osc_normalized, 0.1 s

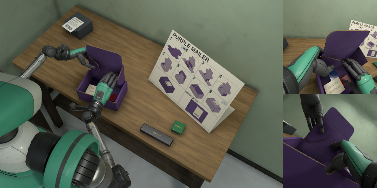R 535 -33 882, 80 -2 -59, 59 0 80, 96, tips 15 -11 123, 21 106 124, 4 106 125, -13 106 122, -28 104 102. L 572 48 951, -10 -74 -66, -99 14 -1, 15, tips 14 -36 122, 20 -66 125, 4 -65 125, -13 -64 121, -28 -63 110. Base. Camera -189 -500 2103, 50 20 -84, 37 -93 0

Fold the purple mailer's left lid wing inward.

[0.000, 0.000, 0.000, 0.000, 0.000, 0.000, -1.00, 0.000, 0.000, 0.000, 0.000, 0.000, 0.000, 0.000, 0.000, 0.000, 0.000, 0.000, 0.000, 0.000, 0.000, 0.000, -0.004, 0.009, 0.000, 0.000, -0.002, -0.037, 0.43, 0.003, 0.029, 0.005, 0.000, -0.018, 0.003, 0.000, -0.016, 0.003, 0.000, -0.010, 0.001, 0.000, -0.015, 0.000, 0.000, 0.000, 0.000]
